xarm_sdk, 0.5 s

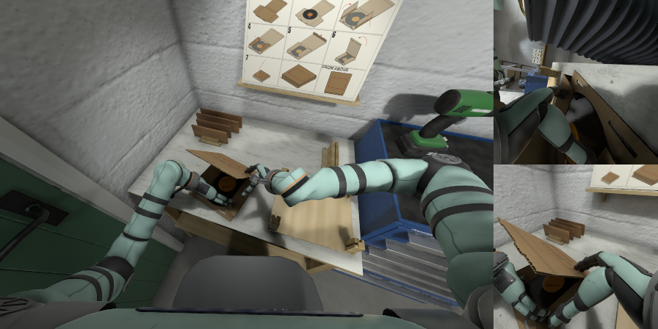R 386 8 131, -1 64 -76, 98 -13 -12, 81, tips 13 -11 103, 18 82 106, 4 90 106. L 398 122 10, 37 -24 -90, 51 86 -2, 81, tips 13 31 89, 18 -111 89, 4 -111 91. Base. Head 1 49. Camera 108 1 593, 60 1 -80, 2 -100 0
right.set_servo_cartesian([386.4, 7.8, 131.0, -170.8, -39.3, 76.7])
right.set_gripper_position(850)
right.move_thumb(12.9, -10.8, 103.2)
right.move_index(17.9, 81.6, 105.9)
right.move_middle(3.9, 89.8, 105.6)
left.set_servo_cartesian([397.8, 122.4, 10.1, -178.6, 26.3, 149.8])
left.set_gripper_position(850)
left.move_thumb(12.9, 31.4, 88.7)
left.move_index(18.4, -111.0, 89.1)
left.move_middle(3.5, -110.5, 91.0)
base.move(0.0, 0.0, 0.0)
head.move(1.0, 48.7)

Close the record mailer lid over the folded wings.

right.set_servo_cartesian([374.1, 13.2, 110.4, -177.2, -35.6, 84.7])
right.move_thumb(12.7, -10.2, 103.8)
right.move_index(16.7, 78.5, 106.7)
right.move_middle(3.8, 89.6, 105.6)
left.set_servo_cartesian([397.9, 123.4, 2.6, -179.2, 26.3, 149.3])
left.move_thumb(17.9, 29.4, 89.7)
left.move_index(25.3, -101.0, 95.2)
left.move_middle(3.5, -109.8, 90.4)
base.move(-0.1, -0.1, 0.0)
